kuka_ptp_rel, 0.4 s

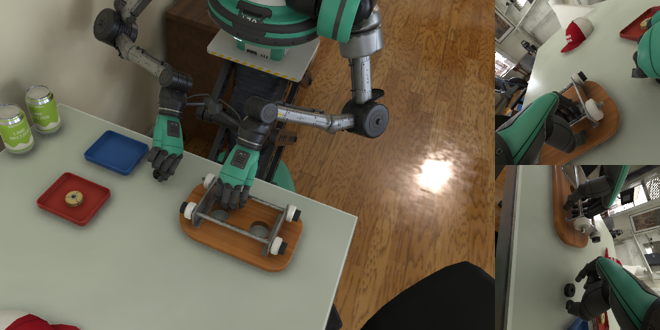R joints 27 40 -54 126 3 -70 12, 437 -86 23, 34 -32 -88, 71 71 2, 24, tips 15 19 125, 15 74 125, 7 44 75, -10 40 66, -21 39 60. L joints 16 27 -35 125 3 -85 43, 440 102 32, 1 -2 -100, -100 0 -1, 23, tips 15 -28 124, 21 -65 125, 4 -66 125, -12 -66 122, -28 -68 109. Torso joints 222. Camera 1058 320 837, -66 -19 -73, -38 92 10

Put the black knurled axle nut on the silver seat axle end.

R: PTP_REL {A1 -0.42, A2 -0.14, A3 -0.28, A4 -0.65, A5 -0.67, A6 0.73, A7 0.23}
R: GRIP(23.4)
R: SET_thumb({thumb_x -0.1, thumb_y 1.5, thumb_z 0.0})
L: GRIP(31.6)
